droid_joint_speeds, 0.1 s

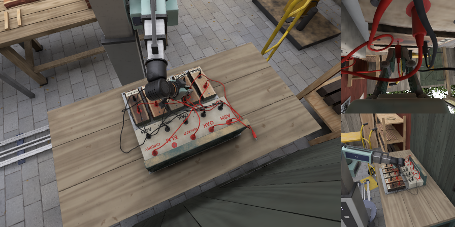R joints 94 78 61 61 37 -105 -124, 145 -488 910, 61 36 -71, -50 86 0, 12. Torso joints 696. Base. Camera 14 -905 1606, 5 41 -91, 99 -13 -1

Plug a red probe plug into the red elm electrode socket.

[-0.01, -0.10, 0.010, 0.009, -0.01, 0.08, -0.05, 1.00, -0.001, 0.000, 0.000, 0.00]
